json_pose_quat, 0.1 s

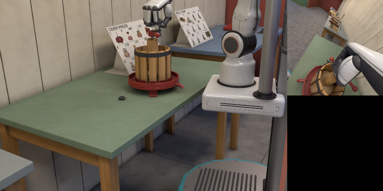R 424 -9 1038, 3 12 -99, 49 86 12, 0, tips 30 63 114, 25 65 176, 9 62 106, -14 57 94, -32 55 85. Base. Camera -25 1487 1302, 31 -89 -34, -95 -32 -3
{"arm": {"position": [0.424, -0.009, 1.038], "rotation": [0.003, -0.255, -0.965, -0.063], "gripper": 0.000, "thumb": [0.030, 0.063, 0.114], "index": [0.025, 0.065, 0.176], "middle": [0.009, 0.062, 0.106], "ring": [-0.014, 0.057, 0.094], "little": [-0.032, 0.055, 0.085]}, "base": [0.000, 0.000, 0.000]}

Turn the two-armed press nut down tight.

{"arm": {"position": [0.462, 0.008, 1.039], "rotation": [0.003, -0.255, -0.965, -0.069], "index": [0.024, 0.067, 0.177]}}
